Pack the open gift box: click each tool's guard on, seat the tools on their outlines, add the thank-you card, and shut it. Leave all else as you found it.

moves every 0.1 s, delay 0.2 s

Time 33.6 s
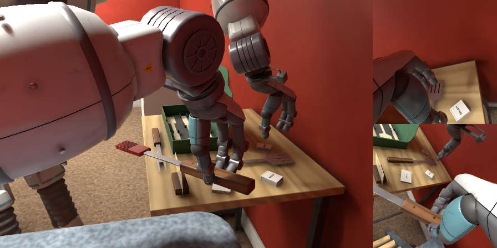C523 R511569351499600493566506575023t522542652i529584654m506585654e401529276 L564591432500600501423500436065t521485653i530400655m506399655e524458489

R500500500 L501518500500497499500
hold
hold
hold
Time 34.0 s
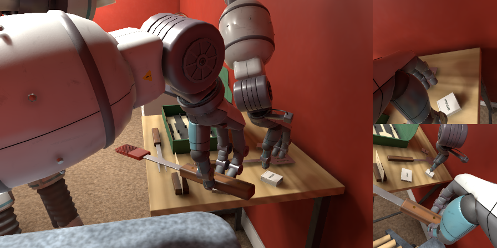C523 R511570351499600493566506575023t522542652i529584654m506585654e401529276 L565607432500600501431501428065t521485653i530400655m506399655e526466483

L500500500
hold
R501500500
Rt502526490i501479493
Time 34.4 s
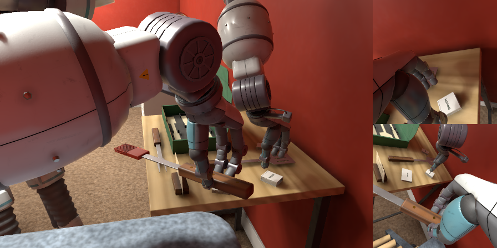C523 R511571351499600493566506575023t522542652i529584654m506585654e401529276 L564607432501600501430501428065t521485653i530400655m506399655e526466484

hold
hold
hold
L502515499e503519505
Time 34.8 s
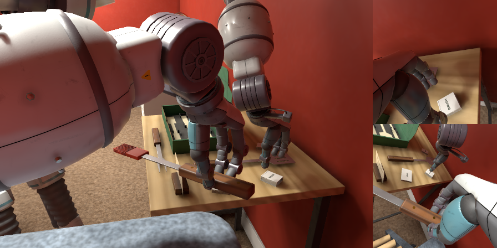C523 R511570351499600493566506575023t521542652i530584654m506586654e401529276 L564606432501600501430501428065t521485653i530400655m506399655e526466484

L503529499e505532504
L502535501
L503528500
L500524499
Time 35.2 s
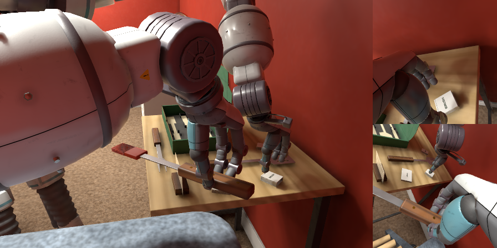C523 R511571351499600493566506575023t521542652i530584654m506586654e401530276 L565614432500600501430501428065t521485653i530400655m506399655e528475484

L499521500
L499512500
hold
L499505501500500500500
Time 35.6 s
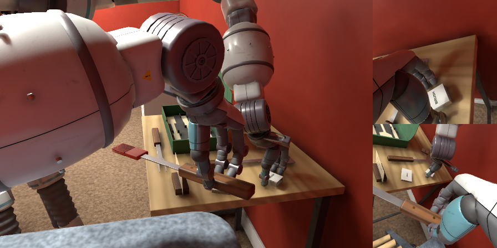C523 R511570351499600493566506575023t521542652i530584654m506586654e401529276 L565622432500600501430501428065t520485653i530400655m506399655e529480481

Lt501500500
Lt501498500i500502500m500502500
L500504501t501495500i500505500m500505500
L500503501
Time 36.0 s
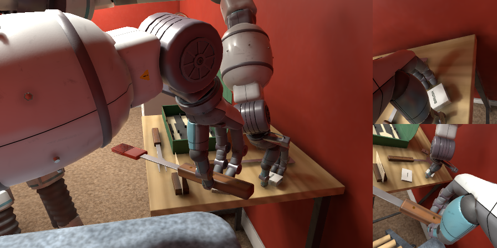C523 R511571351499600493566506575023t521542652i530584654m506586654e401530276 L565623432501600500430500428065t521485653i530400655m506399654e529480481

Li500505500m500505500
Li500505500m500505500
Lt501495500i500505500m500505500
Li500505500m500505500
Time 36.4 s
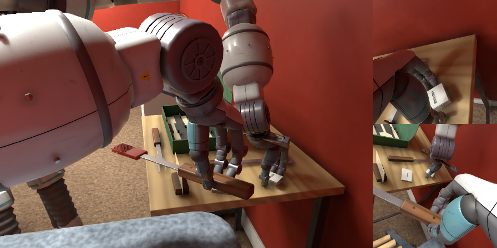C523 R511571351499600493566506575023t521542652i530584654m506586654e401530276 L565622432501600500430500428059t521483653i530402655m506406654e529480481

Lt500495500i500505500m500505500
Lt500495500i500505500m500505500
Lt500495500i500506500m500505500
Lt500494500i500506500m500505500
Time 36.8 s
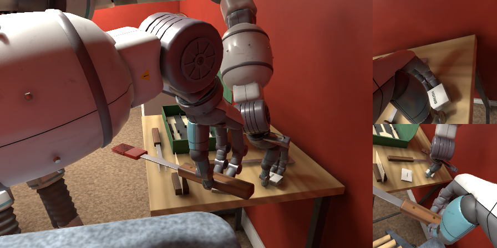C523 R511570351499600493566506575023t521542652i530584654m506586654e401530276 L565622432501600500430500428052t521482653i530406655m506412654e529480481

Li500506500m500505500
Lt501494500i500506500m500505500
Lt501494500i500507500m500505500
Rt503526490 Lt500498500i500507500m500499500
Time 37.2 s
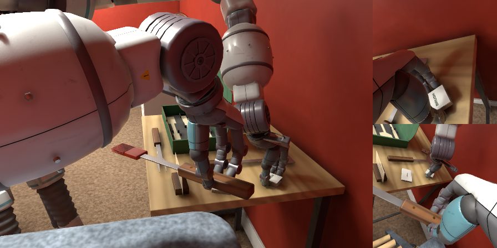C523 R511570351499600493566506575023t521542652i530584654m506586654e401529276 L565622432501600500430501428045t521479654i530410655m506418655e529480481

L500503500i500508500m500499500
Li500509499
Li500510499
Lt501494499i500506498m500502499
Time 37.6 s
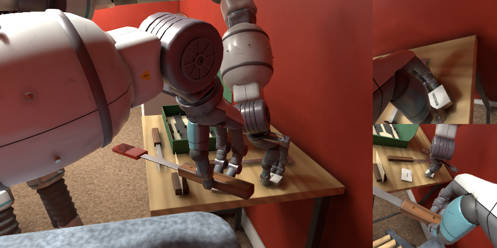C523 R511571351499600493566506575023t521542652i530584654m506586654e401530276 L565622432501600500430501428042t521479654i529416656m506417655e529480481

L499504500t502482497i500512497m500505498
Lt503470493i500519494m500509497
Lt504464491i500523493m501510497
Lm501510496
Li499523492m501511496
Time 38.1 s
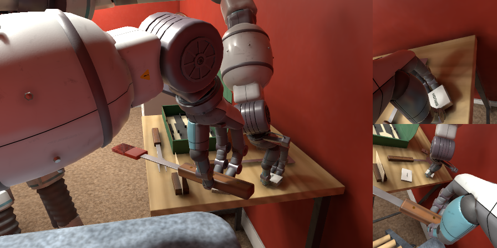C523 R511570351499600493566506575023t521542652i530584654m506586654e401529276 L565622432501600500430501428038t521477653i530418655m506418654e529480481

Lm500511496
L499502500
L499500500
L499493500
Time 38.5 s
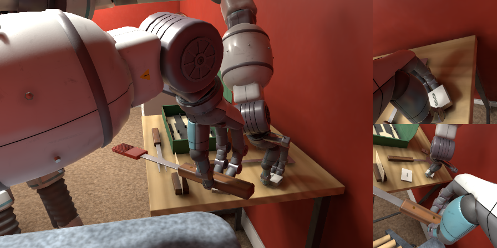C523 R511571351499600493566506575023t521542652i530584654m506586654e401530276 L565622432501600500430501428038t521476653i530418655m506419654e529480481

L499485500
L500477500
L499474501
Rt504526490 L500472501
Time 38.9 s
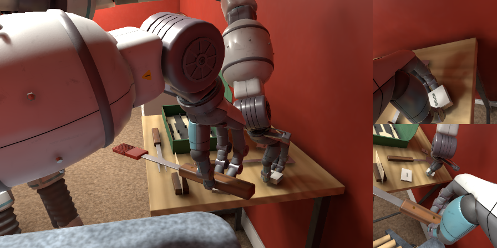C523 R511570351499600493566506575023t521542652i530584654m506586654e401529276 L565617432501600500430501428038t521477653i529419655m506419654e528476483

L500472500
L498469499500505501500
L497465497500511500500
L493458494500517500500
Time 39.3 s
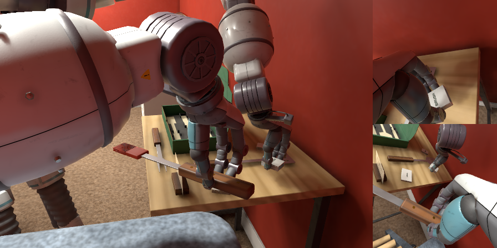C523 R511571351499600493566506575023t522542652i530584654m506585654e401529276 L565605432500600500428500430038t521477653i529419655m506419654e526469489

L489453492501521500500
L486446489501524500500
L484442486500525501500
L482439485500527501500
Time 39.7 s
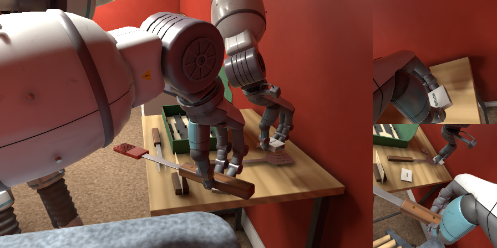C523 R511570351499600493566506575023t522542652i530584654m506585654e401529276 L561586428501600501412501453038t521477653i529419655m506419654e521455499

L480437484500528501500
L479437483500529501500
L480439483500529501500
L481443483500528501500
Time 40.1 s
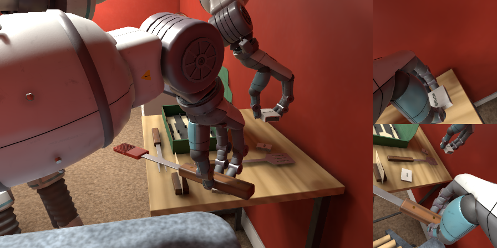C523 R511570351499600493566506575023t522542652i530584654m506585654e401529276 L553560421500600500400500491038t521477653i529419655m506419654e510442514

L482447484499527501500
L484454486499525501500
L487461488500523501500
L491472491500521501500
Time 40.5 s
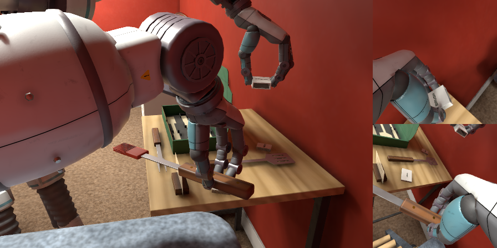C523 R511571351499600493566506575023t522542652i530584654m506585654e401530276 L545538415501600500405501530038t521477653i529419655m506419654e500435526

L494481493499518501500
L497491497499511501500
hold
hold
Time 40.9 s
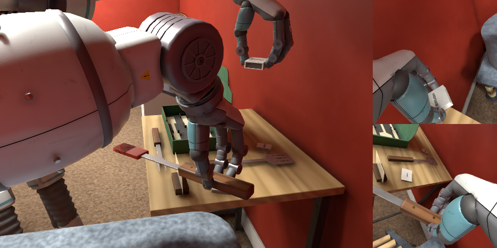C523 R511571351499600493566506575023t522542652i530584654m506585654e401530276 L542529412501600500415500553038t521477653i529419655m506419654e495435532

L501501499
hold
B496502502
B489506507
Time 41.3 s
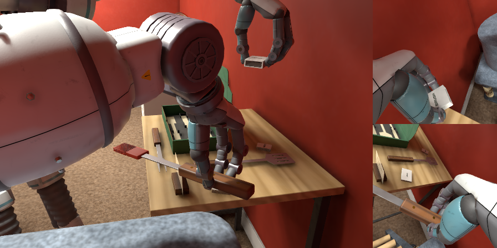C523 R511571351499600493566506575023t522542652i530584654m506585654e401529276 L542529412500600500415500553038t521477653i529419655m506419654e495435532

B479512514
B468517521
B459521527
B451525532
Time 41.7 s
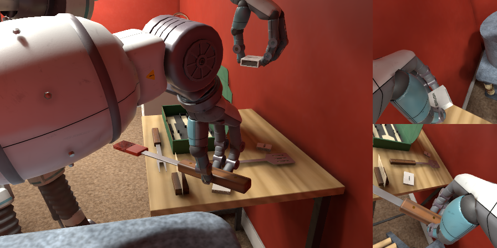C523 R510571362499600493564506577023t522542652i530584654m506585654e402530284 L539529424500600501413499550038t521477653i529419655m506419654e487435544

B445528535
B441530538
B439531540
B438532541
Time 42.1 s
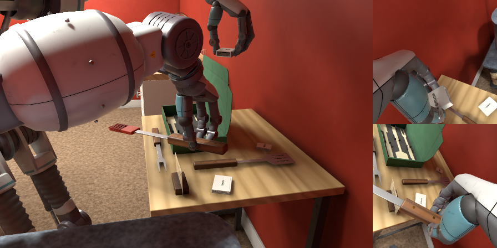C523 R502571397500600493556506583023t522542652i530584654m506585654e403529309 L525529462500600500409500541038t521477653i529419655m506419654e462435575

B438532540
Lt503465491i500521493 B440530539
B444528536
B450525533
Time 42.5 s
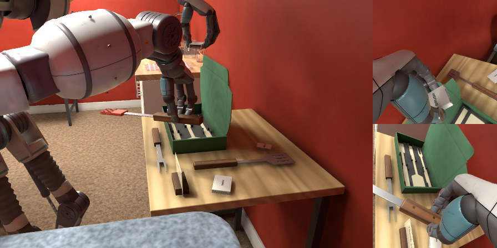C523 R489570437501600492546506589023t522542652i530584654m506585654e401529337 L505529504500600500405500530038t521477653i529419655m506419654e430435609

B457522528
B466518523
B475513516
B485508510
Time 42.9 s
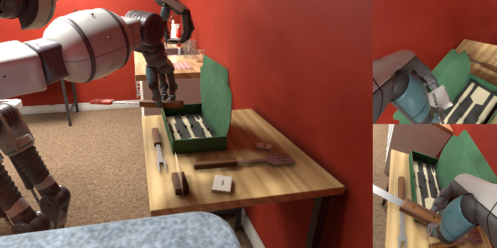C523 R477570465502600492538506592023t522542652i530584654m506585654e398529357 L486529532500600499402501522038t521477653i529419655m506418654e403435630

hold
hold
hold
hold
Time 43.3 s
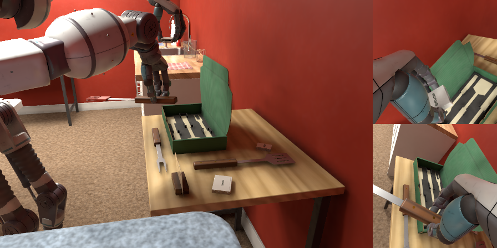C523 R474570470502600493537506593023t522542652i530584654m506585654e397529361 L482529538500600500402500520038t521477653i529419655m506418654e397435634

hold
hold
hold
hold
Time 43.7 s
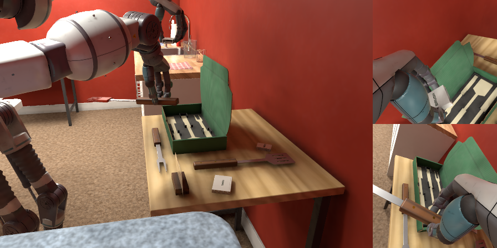C523 R475570469502600493537506593023t522542652i530584654m506585654e397529361 L483529537500600500402500520038t521477653i529419655m506418654e398435634

hold
hold
R502494501500505501500 L499497504498497500500
R503490503500511501500 L498497509495494501500
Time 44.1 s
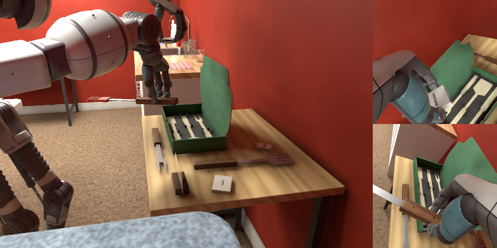C523 R475571469502600493537506593023t522542652i530584654m506585654e397530361 L483529537500600500402500520038t521477653i529419655m506418654e398435634

R506490505501515501500 L497508516493492501500
R509497506501517501500 L497523521492491501500
R513503507501519502500 L497540526490489500500
R515506509501521502500 L497550529490488500500
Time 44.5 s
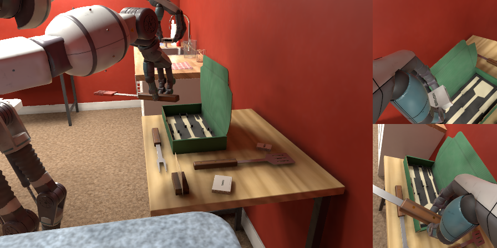C523 R477568471499600494554506584023t522542652i530584654m506585654e398529362 L482532542499600491400500510038t521477653i529419655m506418654e394443641

R516510510501522501500 L496560531489488500500
R516512510501523501500 L495565531489488499500
R516516509501523501500 L495570529489487498500
R515517510501523501500 L495571526489487498500
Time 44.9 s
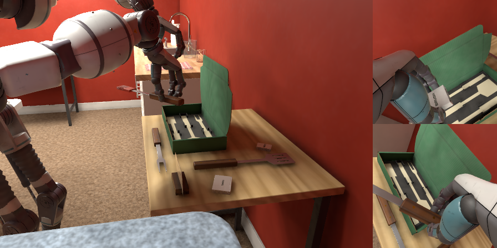C523 R483572474495600496577507564023t522542652i530584654m506585654e401532367 L481556554502597476400500493038t521477653i529419655m506418654e387467653

R515520509501523500500e507513517 L496570522490487498500
R515520508501522500500 L497566518490487497500e506514499
R513521506502520500500 L498557510491488496500e521500491
R511520505502518500500 L499548502492490496500e531497486
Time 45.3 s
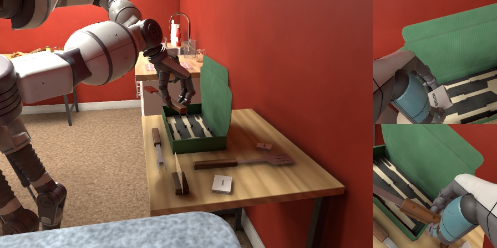C523 R490579478493600500593507536023t522542652i530584654m506585654e404538374 L479584563510592463403500474038t521477653i529419655m506418654e384482656

R507520504501515500500 L500537492493492497500e536498483
R504518503501513500500 L502525484494493498500
R502511501500508500500 L502512486496495498500
R500505501
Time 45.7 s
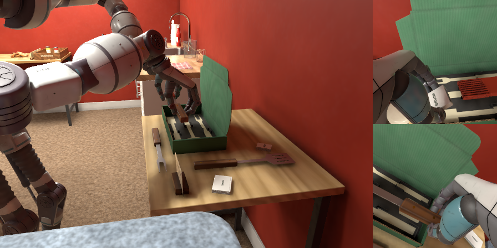C523 R493587480493600504599507514023t522542652i530584654m506585654e405543380 L480599560519587455407500463038t521477653i529419655m506418654e397482650

R499500501500500499500 L500499499
hold
hold
R501500499
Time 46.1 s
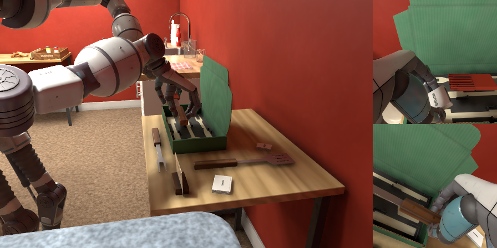C523 R493588480493600504599506511023t522542652i530584654m506585654e405544381 L480600559520586454408501461038t521477653i529419655m506418654e399482649

hold
hold
L500500500
hold
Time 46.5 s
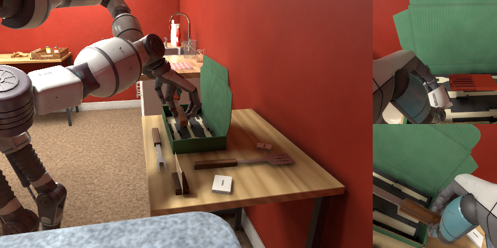C523 R494588480493600504599506511023t522542652i530584654m506585654e405544381 L480600559520586454408501461038t521477653i529419655m506418654e399483649

R500499499
hold
hold
L503498496500502500500
L506495493500503499500
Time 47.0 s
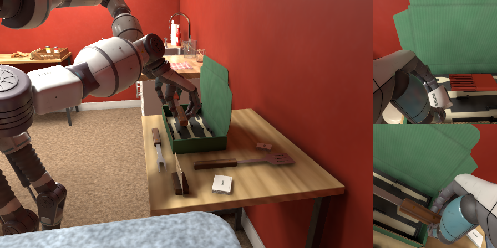C523 R494588480493600504599506511023t522542652i530584654m506585654e405544380 L480600559520586454408501461038t521477653i529419655m506418654e399483649

L506492494
R500500500 L503491496500501499500
L501489498
L500490500
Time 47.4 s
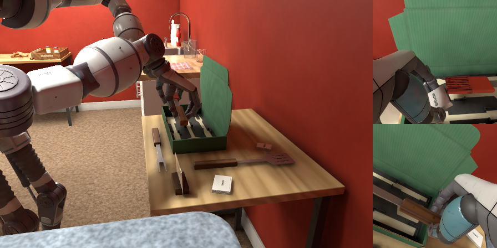C523 R494588480493600504599506511023t522542652i530584654m506585654e405544380 L482598557520586454407502463038t521477653i529419655m506418654e400481648

L499494501
hold
hold
hold
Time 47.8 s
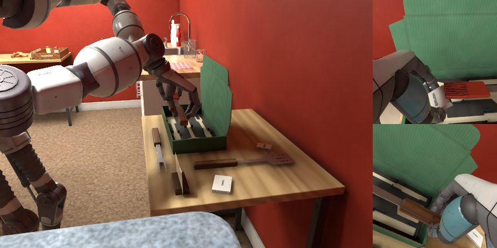C523 R493588480493600504599506511023t522542652i530584654m506585654e405544380 L482595557520586453407502464038t521477653i529419655m506418654e398481649

L500496500
L500494500
L500495500
Lt502465491i500520494m500512495
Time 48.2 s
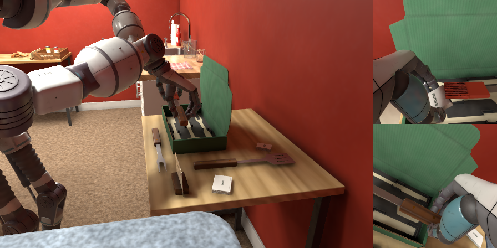C523 R494588480493600504599506511023t522542652i530584654m506585654e405544380 L482594557520586453407502464038t521477653i529419655m506418654e397480650

hold
hold
L499499502
L497497504501500501500
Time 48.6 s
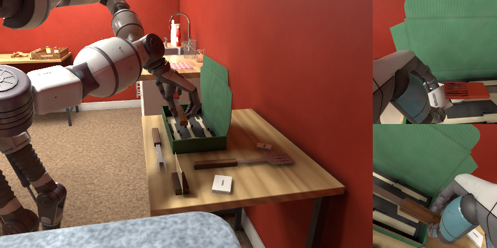C523 R493588480493600504599506511023t522542652i530584654m506585654e405544380 L482594557520586453407502464038t521477653i530419655m505418654e397480650

L496497506
L497496506
L498494504501500500500
L499492502
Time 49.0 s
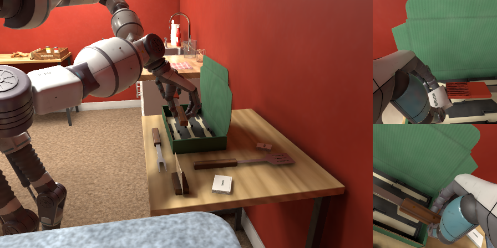C523 R493588480493600504599506511023t522542652i530584654m506585654e405544380 L481593558519587454407502464038t521477653i530419655m505418654e394480651

L500494500
hold
hold
hold
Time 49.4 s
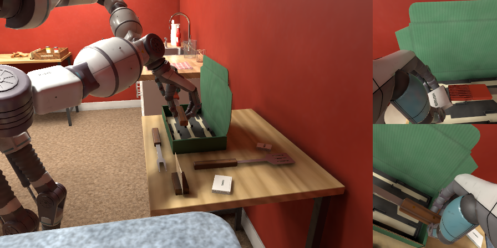C523 R493588480493600504599506511023t522542652i530584654m506585654e405544380 L480590559519587455407502464038t520477653i530419655m505418654e393480652

L501500499
L501499498501500500500
Rt503525491i499479493m500491497 L504497497507501503500e522480485
L507495497514501506500e539459472
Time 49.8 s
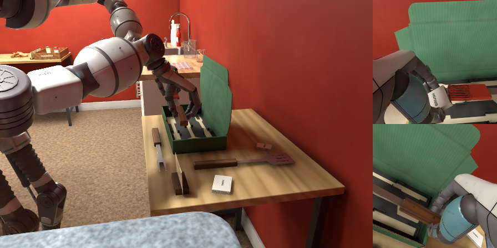C523 R493588480493600504599506511023t522542652i530584654m506585654e405544380 L481590559519587455407502464038t520477653i530419655m505418654e393479652

L509493494521505508500
L507494493524509508500e549447453
L506493491524513507500e540457456
L504495490522514506500e537463454
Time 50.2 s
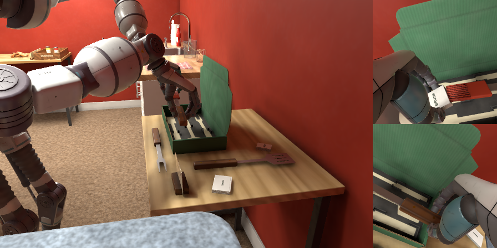C523 R494588480493600504599506511023t522542652i530584654m506585654e405545380 L483588558509597477404502471038t520477653i530419655m505418654e410461637

L503496487516512504500t504465491e531471459
L501500485510508503500
L500502484
L502499482
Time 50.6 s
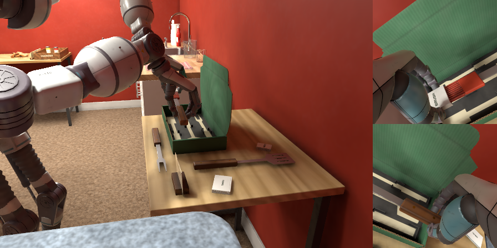C523 R493589480493600504599506511023t522542652i530584654m506585654e405545380 L484588554501600500401501487038t521477653i530419655m505419654e422450622

L502500483
L502500484
L502500486
L501500489
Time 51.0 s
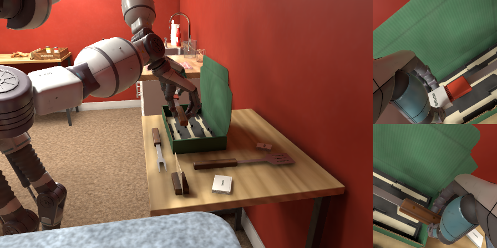C523 R493588480493600504599506511023t522542652i530584654m506585654e405545380 L485587547501600501401501488038t521477653i530419655m505419654e427449616

L501500490
L501500489
L501500491
hold
